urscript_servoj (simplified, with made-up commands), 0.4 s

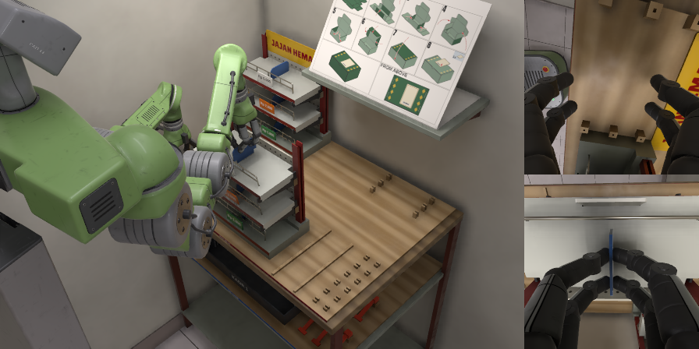R joints -25 34 44 41 107 159 55, 593 29 1144, 3 -3 -100, 19 98 -2, 0, tips 19 -6 146, 18 6 147, -18 6 146, -18 -7 146. L joints 13 28 31 31 144 110 -49, 617 321 934, 0 1 -100, 100 -1 0, 84, tips 18 50 147, 18 -50 147, -18 -50 147, -18 50 147. Torso joints 839. Base. Camera -338 -775 2062, 60 48 -64, 58 -81 -6
right: servoj([-0.4360, 0.5917, 0.7622, 0.7077, 1.8712, 2.7828, 0.9576])
right: rq_move(255)
right: set_thumb([0.019, -0.006, 0.146])
right: set_index([0.018, 0.006, 0.147])
right: set_middle([-0.018, 0.006, 0.146])
right: set_ring([-0.018, -0.007, 0.146])
left: servoj([0.2227, 0.4945, 0.5378, 0.5448, 2.5159, 1.9175, -0.8502])
left: rq_move(85)
left: set_thumb([0.018, 0.050, 0.147])
left: set_index([0.018, -0.050, 0.147])
left: set_middle([-0.018, -0.050, 0.147])
left: set_ring([-0.018, 0.050, 0.147])
set_torso([0.839])
set_base([0.000, 0.000, 0.0000])

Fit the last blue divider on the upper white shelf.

right: servoj([-0.4312, 0.5686, 0.8103, 0.6645, 1.9208, 2.7279, 1.0034])
right: set_thumb([0.019, 0.019, 0.130])
right: set_index([0.018, -0.030, 0.121])
right: set_middle([-0.018, -0.028, 0.122])
right: set_ring([-0.018, 0.027, 0.123])
left: servoj([0.2220, 0.5037, 0.5059, 0.5729, 2.5117, 1.9254, -0.8534])
left: rq_move(84)
set_torso([0.840])
